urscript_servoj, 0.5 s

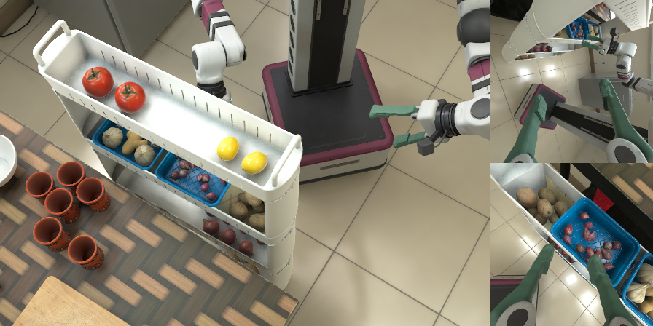R joints -25 30 125 17 -63 24, 334 -400 755, 58 -9 -81, -20 -98 -3, 58. L joints 55 3 45 -120 108 -10, 465 -38 912, -40 -67 -62, -38 -50 78, 90. Torso joints 706. Camera 986 -391 1985, -42 3 -90, 20 98 -5
servoj([-0.4303, 0.5276, 2.1744, 0.2949, -1.0981, 0.4238]) # right
rq_move(107) # right
servoj([0.9546, 0.0546, 0.7770, -2.0868, 1.8865, -0.1791]) # left
rq_move(26) # left
set_torso([0.706])

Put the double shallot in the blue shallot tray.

servoj([-0.6140, 0.2542, 2.2860, 0.2795, -1.1249, 0.4011]) # right
rq_move(0) # right
servoj([0.9558, 0.0544, 0.7745, -2.0879, 1.8847, -0.1797]) # left
